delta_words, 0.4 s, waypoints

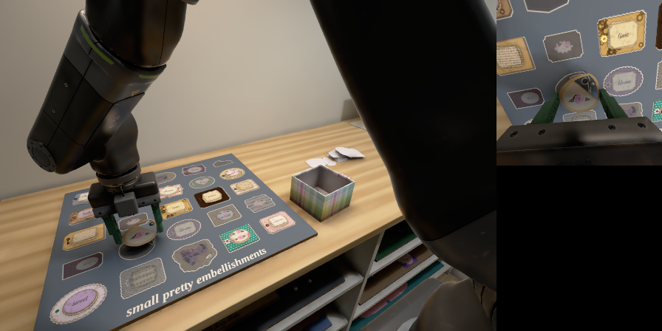R -230 357 363, 0 100 1, 92 -1 39, 70. Base. Camera 403, -1 49 87, 100 1 0

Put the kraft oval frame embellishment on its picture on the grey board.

R left 11 down 24 near 8 tipnear 1 cw 4 open 15 B500500500
